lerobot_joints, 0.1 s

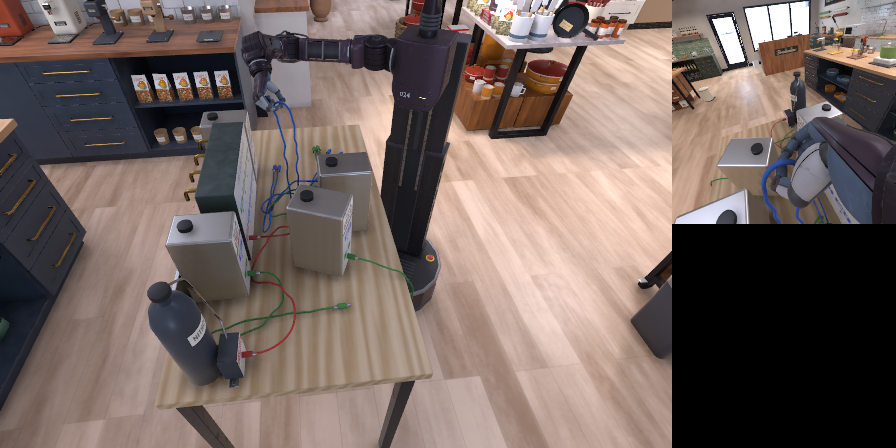R joints 82 77 -61 94 110 -66 40, 498 -296 1314, -3 71 -70, 98 -10 -14, 0, tips 14 30 90, 17 38 90, 5 38 53, -9 36 47, -18 35 42. Torso joints 839. Base. Camera 1309 255 1830, -64 -30 -71, -42 91 0
{"j1.pos": 81.9, "j2.pos": 77.3, "j3.pos": -60.7, "j4.pos": 94.3, "j5.pos": 110.3, "j6.pos": -66.0, "j7.pos": 40.5, "grip.pos": 0, "thumb_x.pos": 14.4, "thumb_y.pos": 29.8, "thumb_z.pos": 90.0, "index_x.pos": 17.0, "index_y.pos": 38.3, "index_z.pos": 90.3, "middle_x.pos": 5.4, "middle_y.pos": 38.0, "middle_z.pos": 52.8, "ring_x.pos": -8.9, "ring_y.pos": 36.4, "ring_z.pos": 47.2, "little_x.pos": -18.3, "little_y.pos": 35.0, "little_z.pos": 42.4, "t1.pos": 838.6, "forward.pos": 0.0, "left.pos": 0.0, "turn_left.pos": 0.0}

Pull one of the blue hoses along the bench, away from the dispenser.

{"j1.pos": 84.6, "j2.pos": 78.5, "j3.pos": -58.4, "j4.pos": 95.7, "j5.pos": 110.2, "j6.pos": -66.8, "j7.pos": 49.3, "grip.pos": 0, "thumb_x.pos": 15.1, "thumb_y.pos": 34.1, "thumb_z.pos": 88.2, "index_x.pos": 17.5, "index_y.pos": 34.1, "index_z.pos": 87.1, "middle_x.pos": 5.4, "middle_y.pos": 37.9, "middle_z.pos": 53.0, "ring_x.pos": -9.0, "ring_y.pos": 36.6, "ring_z.pos": 47.1, "little_x.pos": -17.9, "little_y.pos": 34.7, "little_z.pos": 42.7, "t1.pos": 838.6, "forward.pos": 0.0, "left.pos": 0.1, "turn_left.pos": 0.0}
